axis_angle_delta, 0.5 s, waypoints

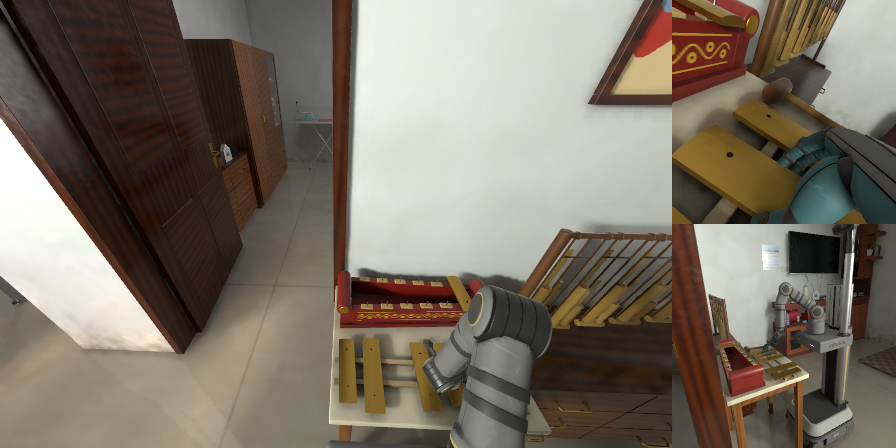R 390 -191 24, 36 1 -93, 3 -100 0, 46, tips 12 10 105, 18 68 105, 3 69 105. Base. Camera 30 162 817, 84 4 -55, 4 -100 0

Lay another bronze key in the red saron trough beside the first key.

position: 0.7 -0.3 10.9; rotation: -0.71 -0.70 -0.02 0.2; gripper: 3.1; thumb: 0.4 3.6 -1.1; index: -0.1 -2.5 -0.6; middle: 0.0 -1.5 -0.4
base: 0.0 0.0 0.0
